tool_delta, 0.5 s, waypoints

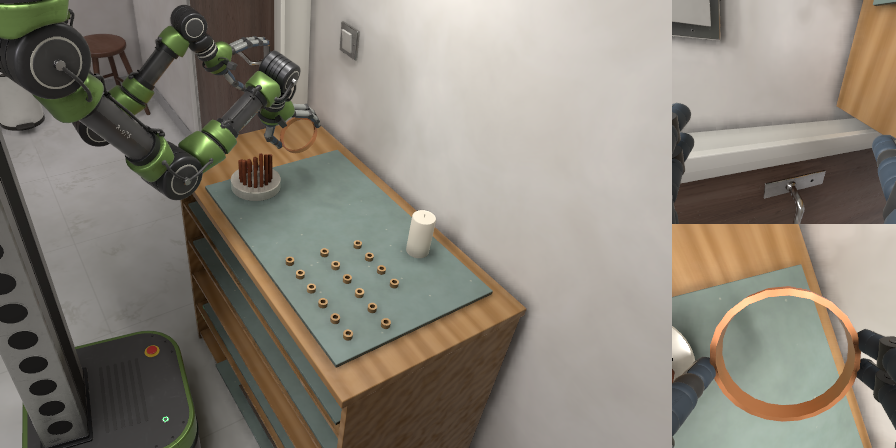R -55 789 1351, 43 77 47, 81 -56 18, 99, tips 0 -58 145, 12 58 146, -12 58 146. L -188 700 1554, 77 38 52, -31 93 -22, 126, tips 0 75 145, 12 -74 147, -12 -74 147. Base. Camera 1825, 4 63 78, 100 -6 0

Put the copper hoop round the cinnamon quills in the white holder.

R502491494490508452485t500512501i500489501m500490501 L500500500 B500500500
